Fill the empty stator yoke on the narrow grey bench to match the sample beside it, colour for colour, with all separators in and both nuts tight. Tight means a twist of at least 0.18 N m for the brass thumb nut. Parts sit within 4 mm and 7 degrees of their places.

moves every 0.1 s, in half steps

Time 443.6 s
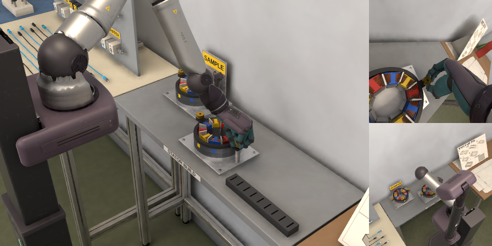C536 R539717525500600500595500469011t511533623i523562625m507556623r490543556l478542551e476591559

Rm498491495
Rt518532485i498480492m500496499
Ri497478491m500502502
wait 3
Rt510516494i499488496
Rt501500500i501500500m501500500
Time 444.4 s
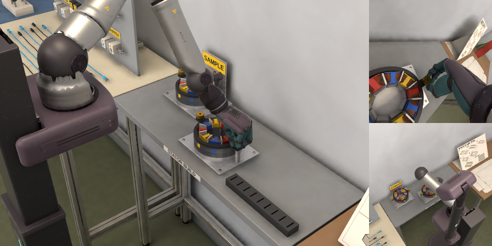C536 R539717524500600499595500468008t512534623i522564626m505551621r490543556l478542551e476591559

Rt500498500i500502500m500502500
Rt501496500i500504500m500505500
Rt502490500i500510500m500515502r500499502l500499501
Rt504489501m500520504r500497503l500499503
Rt504492501i501502500m501523506r500498506l500499503
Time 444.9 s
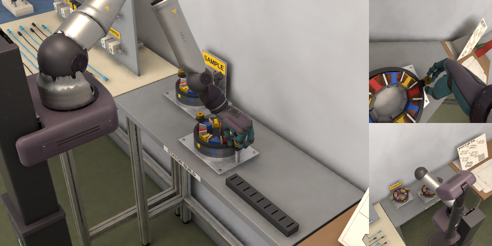C536 R539717526500600500595500468028t512525624i523573626m505562622r490541558l478541552e475591559

Rt502498500r500499504l501498505
R500498497500492500500t501501500m501502501l500500503
R498498496500482500500i500498500m500496500r500500502l500500503
R498498496500458500500r500500502l500500502e538484464
R500500497500430500500r500500502
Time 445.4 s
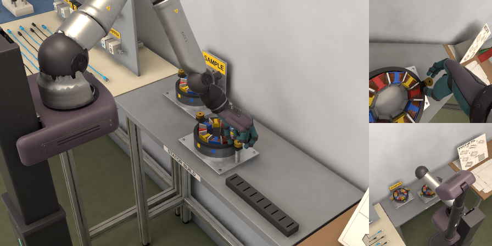C536 R540717526500600499598500479033t515523624i524570626m506571625r490540563l478540557e478590557

R500500497501406501500r500500502l501500501
R499500499503394500500r500500502l501500501e583484405
R497498497503404500500r500500502
R496498499503426500500
R496498499501454501500l500499501
